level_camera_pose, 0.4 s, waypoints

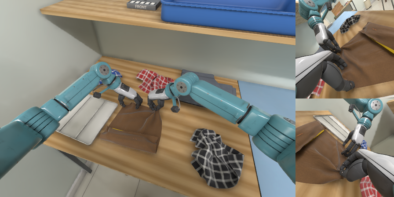R 38 509 383, 0 100 0, -86 0 50, 0, tips 16 44 122, 22 57 125, 4 54 123. L -87 524 411, 0 100 1, -100 0 8, 50, tips 15 -14 124, 21 -79 125, 4 -79 125. Base. Head 9 49. Camera 1323, 0 75 66, 100 0 0
R509627346500600500414500550000t500500500i500500500m500500500 L478631353500600501400500508050t500500500i500500500m500500500 B500500500 E500500

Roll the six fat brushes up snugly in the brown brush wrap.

Rt502514494i498489496m500497499 L478633353500600501400500508051t500501500
